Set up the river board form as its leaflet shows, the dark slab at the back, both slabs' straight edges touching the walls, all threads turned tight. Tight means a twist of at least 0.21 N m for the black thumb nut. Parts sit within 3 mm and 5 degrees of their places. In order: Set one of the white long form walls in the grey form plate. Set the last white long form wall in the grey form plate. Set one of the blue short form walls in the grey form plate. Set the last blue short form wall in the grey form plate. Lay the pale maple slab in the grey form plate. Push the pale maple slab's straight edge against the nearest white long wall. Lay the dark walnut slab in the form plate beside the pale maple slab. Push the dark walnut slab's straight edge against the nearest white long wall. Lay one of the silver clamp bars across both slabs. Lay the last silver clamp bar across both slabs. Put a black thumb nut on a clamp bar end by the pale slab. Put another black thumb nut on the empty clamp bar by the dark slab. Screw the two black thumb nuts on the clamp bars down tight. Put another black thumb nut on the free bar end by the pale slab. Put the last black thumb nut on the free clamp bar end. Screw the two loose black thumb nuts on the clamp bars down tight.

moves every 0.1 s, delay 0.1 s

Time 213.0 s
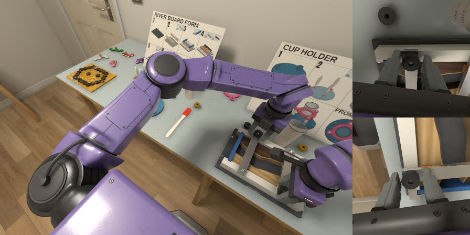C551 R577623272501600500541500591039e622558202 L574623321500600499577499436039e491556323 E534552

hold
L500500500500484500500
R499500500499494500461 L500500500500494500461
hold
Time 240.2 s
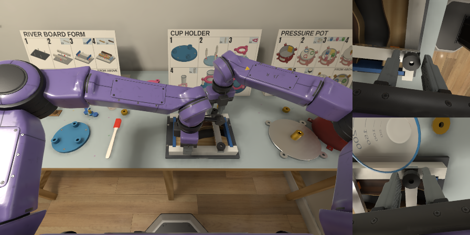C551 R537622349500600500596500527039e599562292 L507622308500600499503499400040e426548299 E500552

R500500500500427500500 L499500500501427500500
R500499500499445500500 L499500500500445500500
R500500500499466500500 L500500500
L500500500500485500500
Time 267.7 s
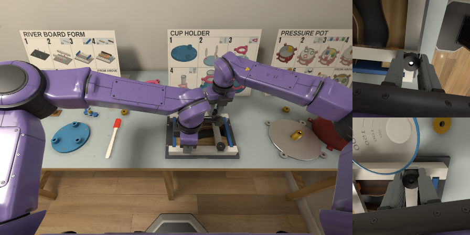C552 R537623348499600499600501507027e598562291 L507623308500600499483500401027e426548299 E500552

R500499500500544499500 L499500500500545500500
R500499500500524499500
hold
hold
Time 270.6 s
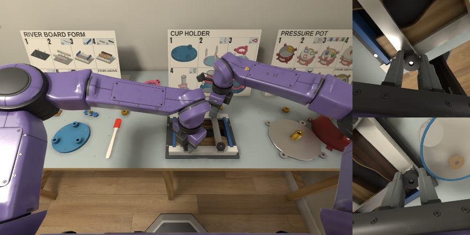C551 R537623348500600500550500587027e598559291 L507623308500600500573500431027e425550300 E500552

R500499500500553500500e502507500 L500500500500553500500
R500499500500567500500 L500500500500567500500
R500499500500574500500 L500500500500573500500
R500499500500576500500 L500500500500575500500
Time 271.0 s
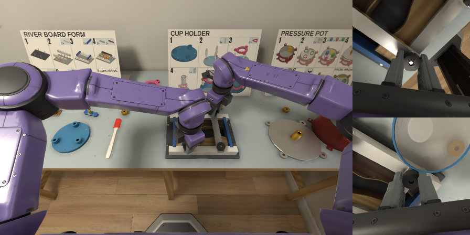C551 R537623348500600500580500560027e598560291 L507623308500600500539500408027e426549299 E500552

R500499500500577500500 L500500500500576500500
R500499501500577500500 L500500500500577500500
R500499501500565500500e501510501 L500500500500565500500
R500499501500544500500 L500500500500545500500
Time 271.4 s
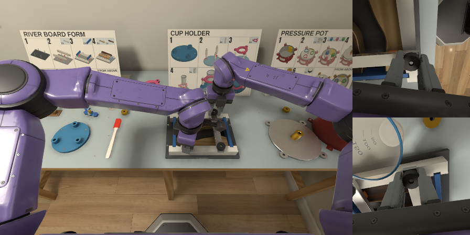C551 R537623348500600500599500487027e599563291 L507623308500600500464500407027e426548299 E500552

hold
hold
hold
hold
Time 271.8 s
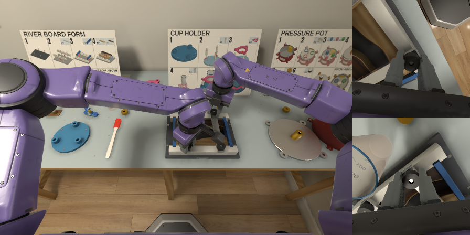C551 R537623348500600500587500451027e599565292 L507623308500600500432500427027e426547299 E500552

hold
hold
R500499500500500500512 L500500500500500500512
hold
hold
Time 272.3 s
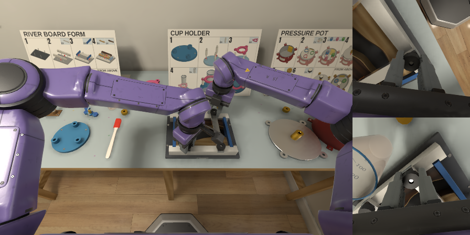C551 R537623348500600500587500450028e599565292 L507623308500600500431500427027e426547299 E500552

hold
R500501500500489500500 L499500500500489500500
R500500500500470500500 L499500500500471500500
R500500500500452500500 L500500500500453500500
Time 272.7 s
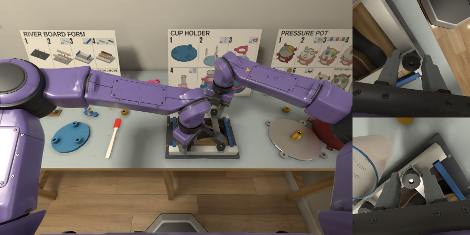C551 R537623349500600500589500454039e599565292 L507623308500600500434500425039e426547299 E500552

R500500500500440500500 L500500500500441500500
R500500500500435500500 L500499500500435500500
R500500500500433500500 L500499500500433500500
R500500500500443500500 L500500500500442500500
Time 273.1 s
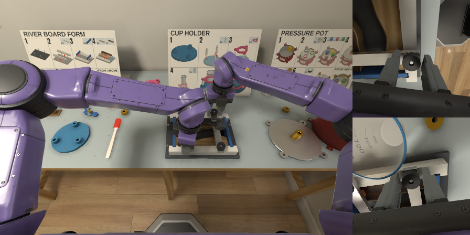C551 R537623348500600499599500510039e599562291 L507623308500600500486500401039e426548299 E500552

R500500500500461500500 L500500500500461500500
L500500500500479500500
hold
R500499500500497500461 L500500500500497500461
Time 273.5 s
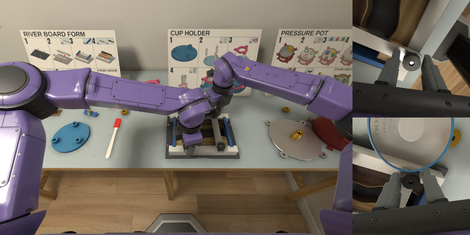C552 R537623349500600499587500550039e598561291 L507623308500600500527500404039e426549299 E500552

hold
hold
hold
R500499500500511500500 L500500500500511500500
R500500500500529500500 L500500500500529500500
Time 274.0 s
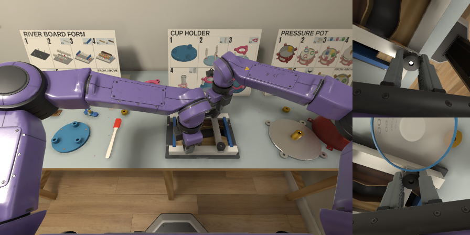C551 R537623349500600499586500551028e598560292 L507623308500600500529500404029e426549299 E500552

R500500500500548500500 L500500500500547500500
R500500500500560500500 L500500500500560500500
R500500500500565500500e502511501 L500500500500565500500
R500500500500567500500 L500500500500567500500
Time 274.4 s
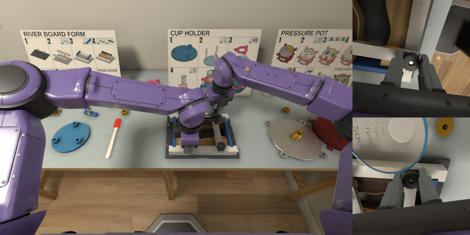C551 R537623349500600499599500517028e598561291 L507623308500600500493500400029e426548299 E500552

R500500500500557500500 L500500500500557500500
R500500500500539499500 L500500500500539500500
hold
hold
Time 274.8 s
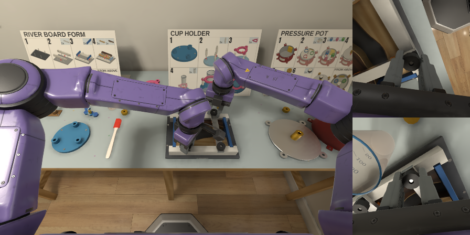C551 R537623348500600500590500457028e599565292 L507623308500600499437500422029e426547299 E500552

hold
hold
hold
R500500500500500500510 L500500500500501500510
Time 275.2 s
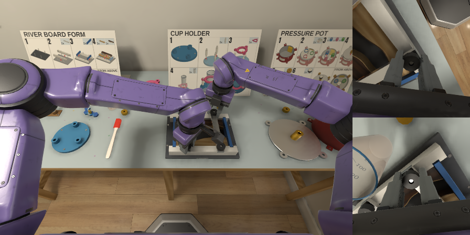C551 R537623349500600500587500451028e599565292 L507623308500600499432500427029e426547299 E500552

hold
hold
hold
R500499500500490499500 L499500500500490500500
R500499500500471499500 L499500500500471500500
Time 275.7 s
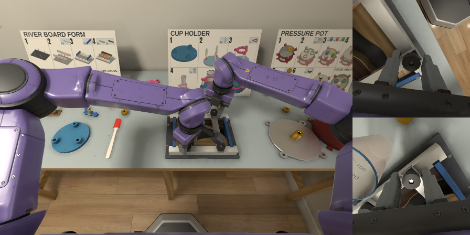C552 R537623348499600500587500451038e599565292 L507623308500600499431500427039e426547299 E500552

R500499500500453500500 L499500500500452500500
R500500500500441500500 L500500500500440500500
R500500500500435500500 L500500500500435500500
R500500500500433500500 L501500500500433500500
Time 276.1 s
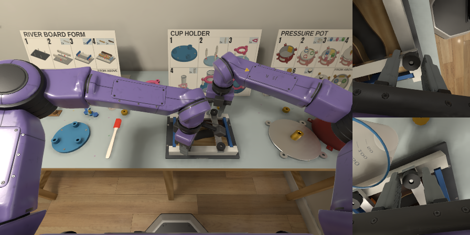C552 R537623349500600500599500485038e599563292 L507623308500600499462500408039e426548299 E500552

R500500500500443500500 L500500500501443500500
R500499500500461500500 L500500500501461500500
hold
hold
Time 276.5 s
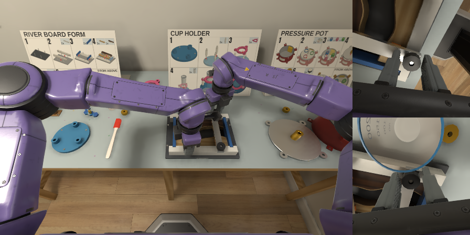C552 R537623349500600500590500544038e598561291 L507623308500600500521500402039e426549299 E500552

R500500500500497500461 L500500500500497500461
hold
hold
hold
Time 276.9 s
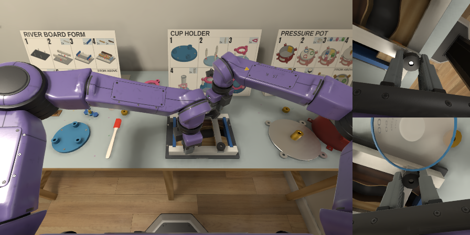C551 R537623349500600500586500551028e598561292 L507623308500600500528500404029e426549299 E500552

R500500500500510500500 L500500500500510500500
R500500500500529500500 L500500500500528500500
R500500500500547500500 L500500500500547500500
R500500500500559500500e503511500 L500500500500559500500
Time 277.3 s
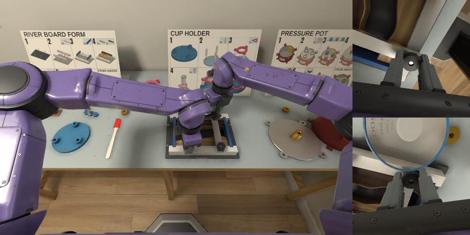C551 R537623349500600500592500539028e598561292 L507623308500600500516500401029e426549299 E500552

R500500500500554500500 L500500500500555500500
R500500500500538500500 L500500500500539500500
hold
hold
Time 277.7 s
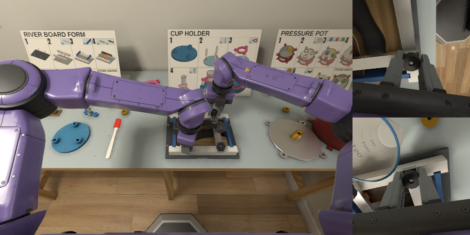C551 R537623348500600500599500490028e599563292 L507623308500600500466500406029e426548299 E500552

hold
hold
hold
L500500500500510500500
L500500500500518500500
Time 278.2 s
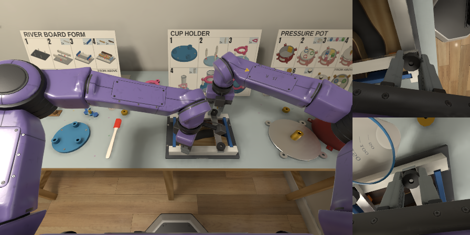C551 R537623348500600499599500486028e599564292 L507623308500600500462500408029e426548299 E500552

L500500500500518500500
hold
L500500500500506500500
hold
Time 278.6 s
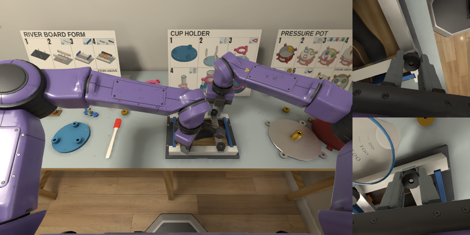C551 R537623348500600499599500485028e599564292 L507623308500600500448500415028e426548299 E500552

hold
hold
L500500500500517500500
L500500500500531500500
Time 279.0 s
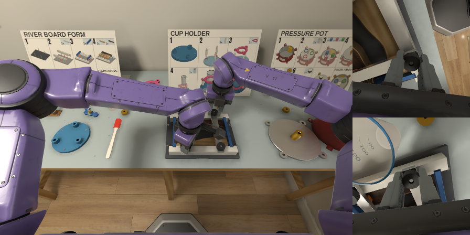C551 R537623348500600499599500485028e599564292 L507623308500600500446500416027e426548299 E500552

L500500500500532500500
hold
hold
hold
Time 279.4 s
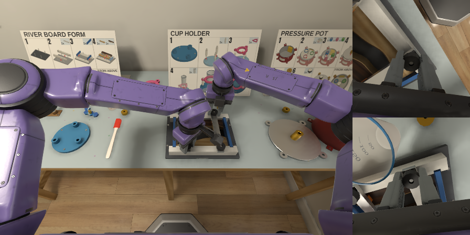C551 R537623348500600499599500485028e599564292 L507623308500600500426500432027e426547299 E500552

hold
hold
R500500500500501500511 L500500500500503500511
hold
hold
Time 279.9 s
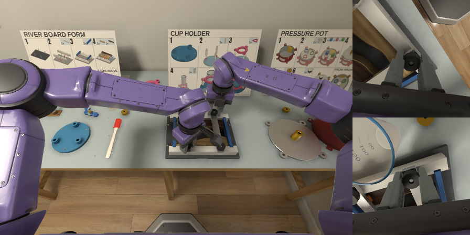C551 R537623348500600499599500485039e599564292 L507623308500600500425500434036e426547299 E500552

hold
R500499500 L499498500
R500491500 L499492500
R501480499 L499483500
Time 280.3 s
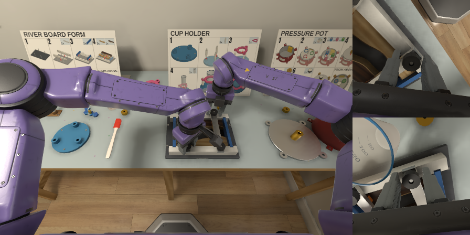C551 R537623348500600499599500484039e599564292 L507623308500600499424500435038e426547299 E500552

R507467497 L496473498
R515458492500500500540 L491466495500500500540
R528453486500499500540 L481460490500500500540
R539452479500500500537 L471457485500500500535
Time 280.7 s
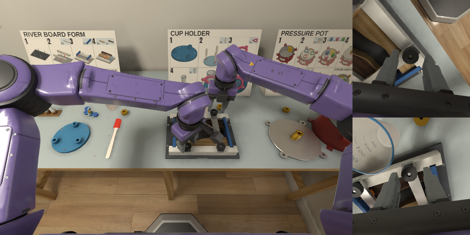C552 R539616348500600500599500484057e600560290 L506617308500600500424500436059e425544297 E500552

R546455476500500500500 L462457480
R546459476 L456459477
R541466478 L455463477
R535472482 L457467478
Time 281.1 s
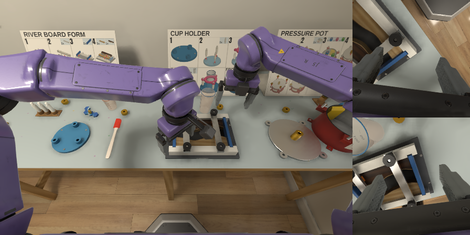C551 R551602342500600500599500484094e609555281 L497604303501600500424501436094e414538291 E500552

R528479485 L463472481
R522484489 L469477484
R515489493 L479484489
hold
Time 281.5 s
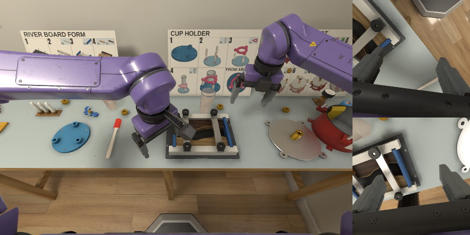C551 R560595337500600500599500484094e614553274 L486596298501600500424501436094e402536284 E500552

hold
hold
hold
hold
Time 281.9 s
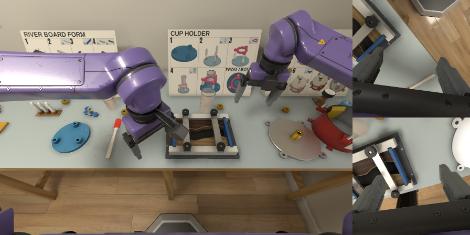C551 R562593336500600500599500484094e615552272 L482593296501600500424500436094e399535281 E500552

R500500499
hold
hold
hold
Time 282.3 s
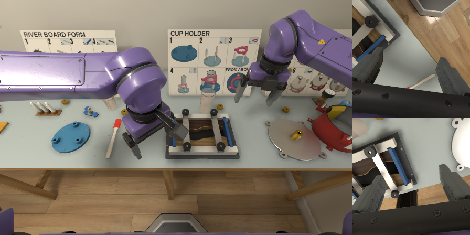C551 R562593336500600500599500484094e615552272 L482593296500600500424500436094e399535281 E500552

hold
hold
hold
hold
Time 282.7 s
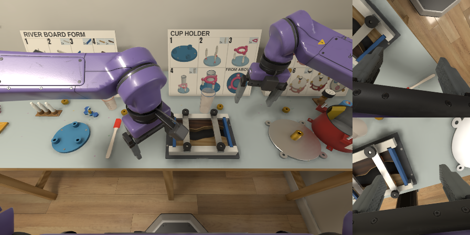C551 R562593336500600500599500484094e615552272 L482593296500600500424500436094e399535281 E500552

done
